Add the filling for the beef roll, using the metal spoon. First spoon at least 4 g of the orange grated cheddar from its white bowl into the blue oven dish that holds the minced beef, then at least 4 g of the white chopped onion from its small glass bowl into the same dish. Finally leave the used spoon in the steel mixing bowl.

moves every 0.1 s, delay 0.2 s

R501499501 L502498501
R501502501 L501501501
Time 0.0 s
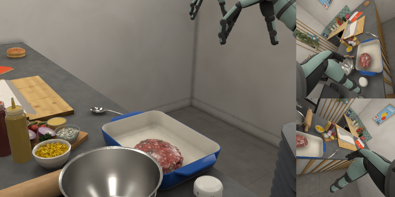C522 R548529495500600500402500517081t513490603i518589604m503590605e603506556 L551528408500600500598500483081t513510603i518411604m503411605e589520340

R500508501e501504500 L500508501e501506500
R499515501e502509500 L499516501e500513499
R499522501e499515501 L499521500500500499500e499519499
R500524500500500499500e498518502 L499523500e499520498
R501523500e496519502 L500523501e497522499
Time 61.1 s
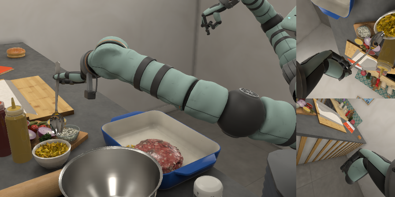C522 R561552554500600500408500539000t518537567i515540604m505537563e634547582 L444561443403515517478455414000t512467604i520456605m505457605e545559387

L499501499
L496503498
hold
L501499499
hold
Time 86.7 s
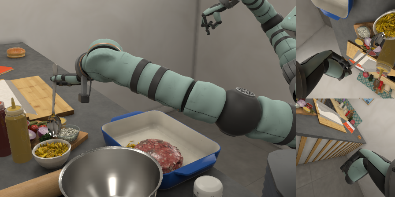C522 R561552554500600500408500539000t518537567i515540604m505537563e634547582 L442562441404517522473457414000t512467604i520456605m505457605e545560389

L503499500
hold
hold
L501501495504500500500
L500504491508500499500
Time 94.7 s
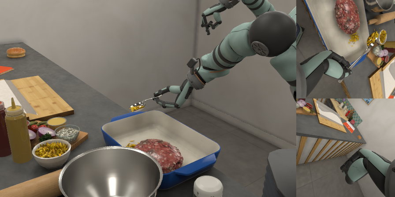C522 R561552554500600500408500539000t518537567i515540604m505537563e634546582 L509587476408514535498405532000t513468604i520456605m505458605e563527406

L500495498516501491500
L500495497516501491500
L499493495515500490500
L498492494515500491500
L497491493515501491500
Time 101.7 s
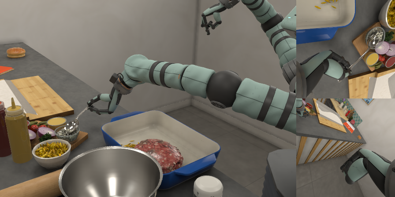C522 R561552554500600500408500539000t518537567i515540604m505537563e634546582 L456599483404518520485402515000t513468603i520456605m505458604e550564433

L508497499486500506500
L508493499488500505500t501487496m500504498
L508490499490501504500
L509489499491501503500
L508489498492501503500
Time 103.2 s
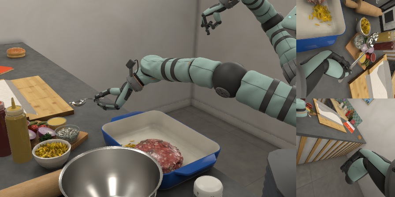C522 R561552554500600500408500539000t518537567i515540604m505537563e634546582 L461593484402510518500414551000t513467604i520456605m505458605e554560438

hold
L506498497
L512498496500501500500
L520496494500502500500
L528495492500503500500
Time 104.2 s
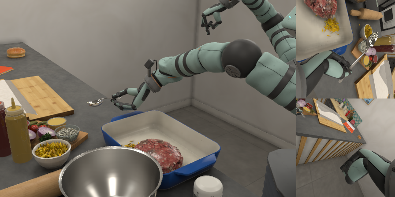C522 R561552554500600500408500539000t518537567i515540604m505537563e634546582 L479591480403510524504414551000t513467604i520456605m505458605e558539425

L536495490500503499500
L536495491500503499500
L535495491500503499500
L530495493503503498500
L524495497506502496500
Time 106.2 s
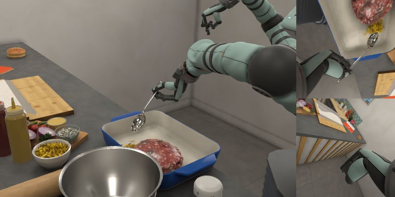C522 R561552554500600500408500539000t518537567i515540604m505537563e634546582 L507582473415523547465408481000t513467604i520456605m505458605e557538382

L493492487515500492500
L493491486515500491500
L493490485516500491500
L492489484516500491500
L491489482515500491500
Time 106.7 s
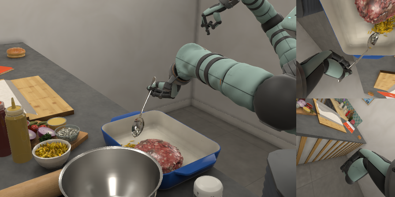C522 R561552554500600500408500539000t518537567i515540604m505537563e634546582 L503578466419522554449427455000t513467604i520456605m505458605e557549366

L490489482515500491500
L490491482515500491500
L490493482516501491500t499487495
L490493481515500492500
L491492483514500493500
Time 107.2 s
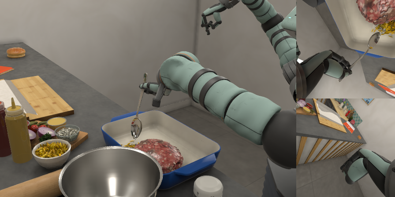C522 R561552553500600500408500539000t518537567i515540604m505537563e634546582 L497573457423520561438454437000t513467604i520456605m505457605e558561357

L494489486512500494500
L498482493
L500474500
L499470507498499501500
L495471510495497503500
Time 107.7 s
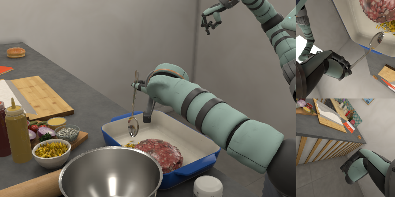C522 R561552553500600500408500539000t518537567i515540604m505537563e634546582 L494566450425516564434473429000t512467604i520456605m505457605e559564354

L484479512495495503500
L472488512496492502500e487486528
L462496513496490502500e485489533
L458499513496489502500e485493536
L457501513496489502500e484497540
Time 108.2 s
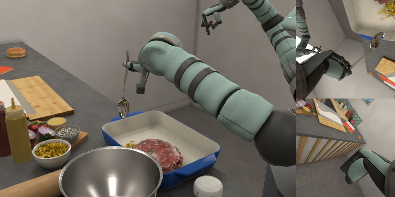C522 R561552553500600500408500539000t518537567i515540604m505537563e634546582 L483555456419518556442466426000t512467604i520456605m505457605e553556367

L456501513496489502500e485498545
L459503512497490502500
L463506510497492502500
L469509507498494502500
L477511504t501487495m500506497
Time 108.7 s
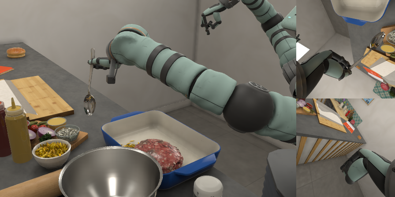C522 R561552554500600500408500540000t518537567i515540604m505537563e634546582 L459557463410519539457459420000t512467604i520456605m505457605e546556391

L486509502
L493506500
L498503499500499500500
hold
hold
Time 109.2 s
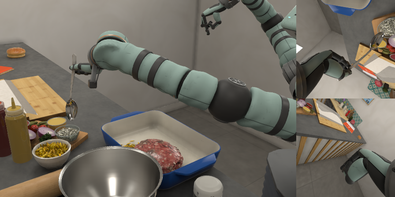C522 R561552554500600500408500539000t518537567i515540604m505537563e634546582 L449562465408518535460457419000t512467604i520456605m506457605e544559403

hold
hold
hold
L503499498
hold
hold
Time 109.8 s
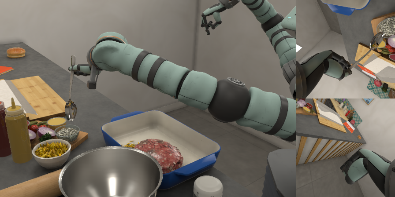C522 R561552554500600500408500539000t518537567i515540604m505537563e634546582 L448562465408518535461457419000t512467604i520456605m506457605e544559403

hold
L502501496503500500500t502487495
L500504493506499499500
L498508490509499498500
L497512487511498497500
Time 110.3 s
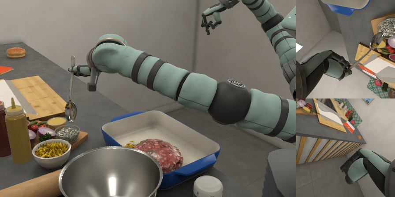C522 R561552554500600500408500539000t518537567i515540604m505537563e634546582 L448564464408517535461461416000t513467604i520456605m506457605e543561400

L498513490509498498500
L500512495
L503513501498501501500
L504513507493501502500
L505511511489501503500
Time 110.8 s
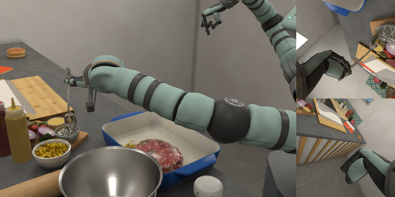C522 R561552553500600500408500539000t518537567i515540604m505537563e634546582 L446571461408516535462471412000t513467604i520457605m506457605e542567394

L506510512487501503500
L506510513485502503500
L507509515483502504500
L507510515483502504500
L507511514483501504500
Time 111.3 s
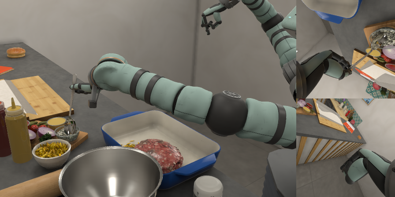C522 R561552554500600500408500539000t518537567i515540604m505537563e634546582 L448578468408519533462447424000t513467604i520457605m506457605e543565402

L508512513483501504500
L508513511483502505500
L507513510483502505500
L507514509483502505500
L507513507483502505500
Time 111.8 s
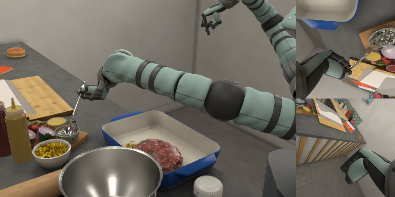C522 R561552554500600500408500539000t518537567i515540604m505537563e634546582 L451586476407521530465422448000t513467604i520457605m506457605e544562412

L507513506483501505500
L507512505484501505500
L507511504484502505500
L507509504483501505500
L506507503483501506500
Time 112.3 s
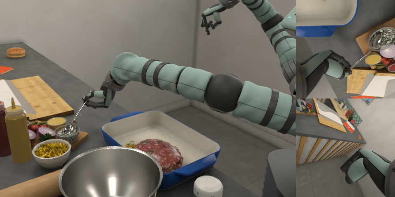C522 R561552554500600500408500539000t518537567i515540604m505537563e634546582 L453594480406521526472407477000t513467604i520457605m506457605e546562421

L506506503484501506500
L506507502484500506500
L506505501484500506500
L506503501484500506500
L507502502483500507500
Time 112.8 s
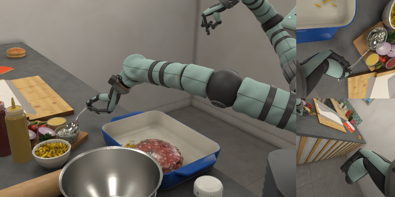C522 R561552554500600500408500539000t518537567i515540604m505537563e634546582 L455598482404518521483402508000t513467604i520456605m505458605e549563430

L507501502483501507500
L507498501485501506500
L508496500487500506500
L508493499489500505500
L509491499490501504500
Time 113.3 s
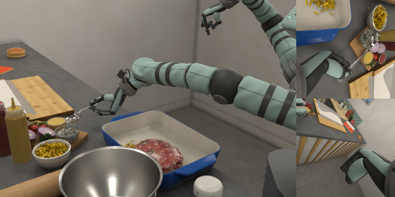C522 R561552554500600500408500539000t518537567i515540604m505537563e634546582 L458598484402512518495407537000t513467604i520456605m505458605e553564438

L509490499491501503500
L508488499492501503500e502499503
L506491499494500503500e501503501
L505494498496500502500e499504500
L503496499e500505501
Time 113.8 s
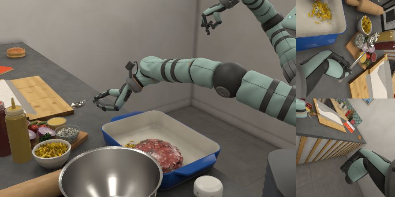C522 R561552554500600500408500539000t518537567i515540604m505537563e634546582 L461594485402509518501414551000t513467604i520456605m505458605e555561439

L502497498e500504503
hold
hold
hold
hold
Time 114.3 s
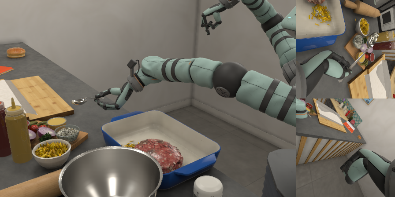C522 R561552554500600500408500539000t518537567i515540604m505537563e634546582 L461593485402509518502415553000t513467604i520456605m505458605e555560439

hold
L501498498
hold
L502498498
hold
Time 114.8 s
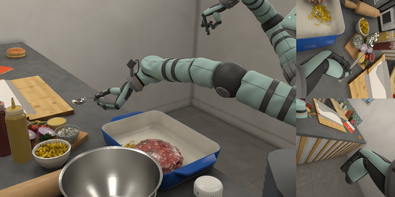C522 R561552554500600500408500539000t518537567i515540604m505537563e634546582 L461593485402509518502415553000t513467604i520456605m505458605e555560439

hold
L506498497
L513497496500501500500
L522496494501502500500
L530495491501503499500
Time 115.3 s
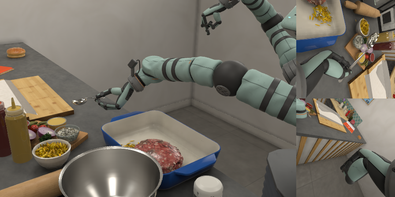C522 R561552554500600500408500539000t518537567i515540604m505537563e634546582 L464593484402509518502415553000t513467604i520456605m505458605e555557437

L535495489501503499500
L537495489501503499500
L538495489501504499500
L538495490501504499500
L538495490501503498500
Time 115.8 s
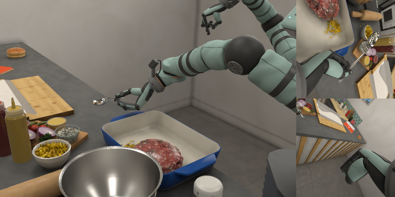C522 R561552554500600500408500539000t518537567i515540604m505537563e634546582 L482591480404509525505414551000t513467604i520456605m505458605e559538425

L537495490501503498500
L536495490502503499500
L535495491503503498500
L529495494505502496500
L521495497508502495500
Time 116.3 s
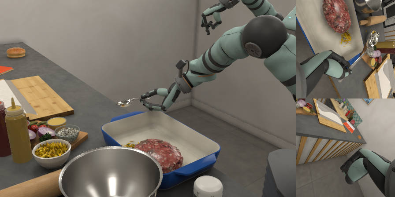C522 R561552554500600500408500539000t518537567i515540604m505537563e634546582 L502589475406510532506412547000t513467604i520456605m505458605e564527415

L513495501511501493500e498499483
L507494502514501491500e494503481
L503494502515501490500
L502494501516500490500
L501494499516500490500
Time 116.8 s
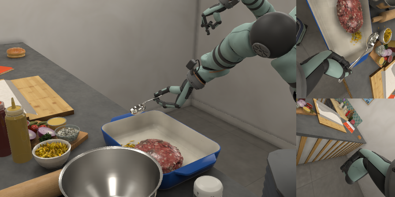C522 R561552554500600500408500539000t518537567i515540604m505537563e634546582 L509587476408516537494404526000t513467604i520456605m505458605e563527405

L500494498515501491500
L499494496515501491500t501486494i498507497
L499493495516501491500
L498491494516501491500
L497490492516500491500
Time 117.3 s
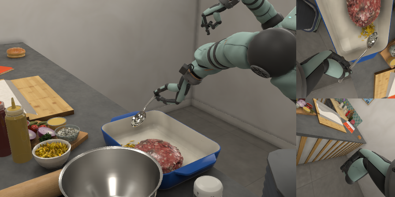C522 R561552554500600500408500539000t518537567i515540604m505537563e634546582 L509585475412520543476403497000t514467604i520455605m505458605e558533390

L496490491516500491500
L496490490516501491500e498514476
L495491489515501491500
L494492488515500491500
L493492487516500491500
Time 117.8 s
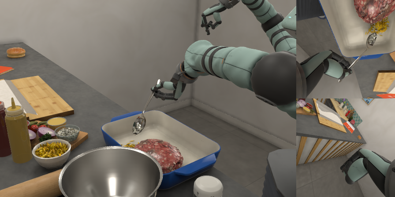C522 R561552554500600500408500539000t518537567i515540604m505537563e634546582 L506580471416522550459414469000t514467603i520455605m505458605e557540376

L493491485516500491500
L492489483516500490500
L491488483516501490500
L491489482516501491500t499487495
L490490481516500491500
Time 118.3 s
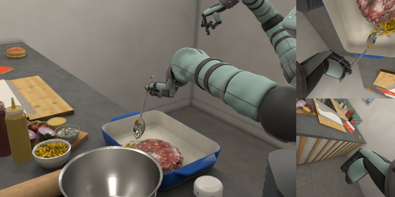C522 R561552554500600500408500539000t518537567i515540604m505537563e634546582 L501576463420521556445437446000t514467603i520455605m505458605e558551363

L490491481516500491500
L490493481515500491500
L490494482515500492500
L491492484514500493500
L495485489509500495500
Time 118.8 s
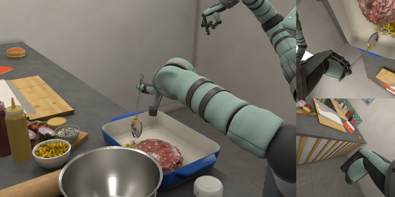C522 R561552553500600500408500539000t518537567i515540604m505537563e634546582 L495572453423517562436466431000t513467604i520456605m506457605e559563354

L499477496504500497500
L501471503500500500500
L498469508496498503500
L488474511495495504500
L476484513495493503500
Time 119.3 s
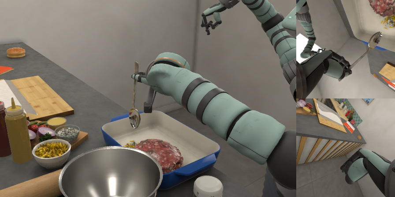C522 R561552553500600500408500539000t518537567i515540604m505537563e634546582 L493559452423516562436472428000t513467604i520456605m506457605e558561356

L464493513495491502500
L457498514496489502500
L454500514496488502500
L455501513496488502500
L457503512497489502500
